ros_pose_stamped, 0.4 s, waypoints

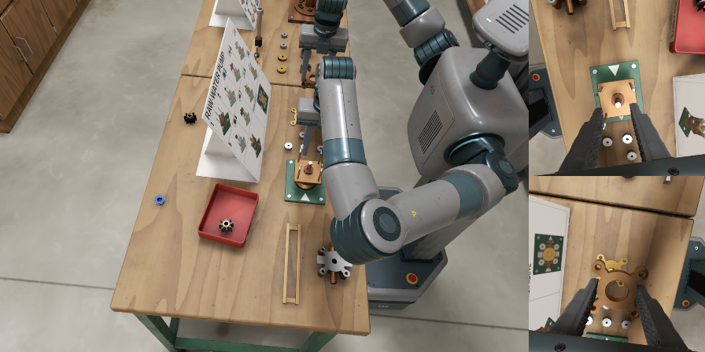R 449 -159 172, 0 0 -100, -100 6 0, 56. L 463 123 168, 0 1 -100, 100 -6 0, 39. Base. Camera 630 733 944, -4 -56 -83, -100 -2 6
right_pose: {position: {x: 0.4492, y: -0.1587, z: 0.1717}, orientation: {x: 0.685, y: -0.729, z: 0.001, w: 0.000}}
right_gripper: {position: 0.0555}
left_pose: {position: {x: 0.4634, y: 0.1230, z: 0.1683}, orientation: {x: -0.727, y: -0.686, z: -0.001, w: 0.004}}
left_gripper: {position: 0.0392}
base: {forward: 0.0000, left: 0.0000, turn_left: 0.000}

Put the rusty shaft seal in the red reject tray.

right_pose: {position: {x: 0.4493, y: -0.1581, z: 0.1729}, orientation: {x: 0.685, y: -0.729, z: 0.002, w: 0.001}}
right_gripper: {position: 0.0455}
left_pose: {position: {x: 0.4643, y: 0.1182, z: 0.0773}, orientation: {x: -0.728, y: -0.686, z: 0.001, w: -0.001}}
base: {forward: 0.0000, left: -0.0001, turn_left: 0.000}
